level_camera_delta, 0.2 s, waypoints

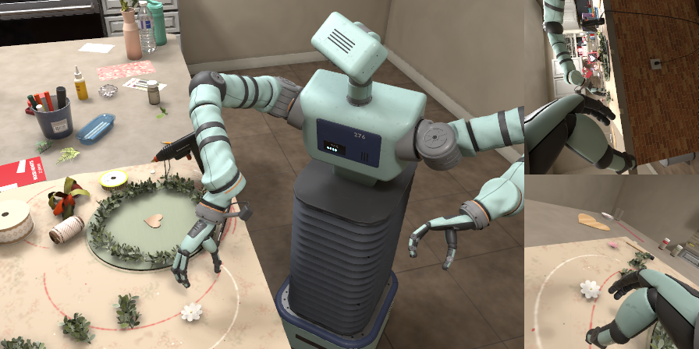R -117 772 688, 17 94 -29, -84 -2 -54, 58, tips 13 4 105, 18 75 105, 3 75 105. L 364 756 724, -37 65 -67, 93 18 -33, 56, tips 12 -5 105, 18 -73 105, 4 -73 105. Camera 823, 1 60 80, 100 -1 0

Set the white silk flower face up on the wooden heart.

R497503490500500500501t500500500i500500500m500500500 L500501499500500500501t500500500i500500500m500500500
